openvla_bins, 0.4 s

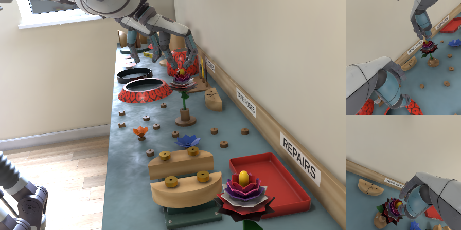R 24 -171 1102, 17 91 38, 98 -12 -17, 18, tips 21 39 153, 34 77 155, 9 77 154. L -105 -222 1308, 10 91 40, -99 5 14, 47, tips 21 -24 153, 34 -92 155, 9 -92 155. Base. Camera 503, -10 -91 -40

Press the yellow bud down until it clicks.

128 138 134 128 128 128 37 128 128 128 128 128 127 128 128 128 128 128 128 128 128 128 102 128 128 128 128 128 128 128 128 128 128 128 128
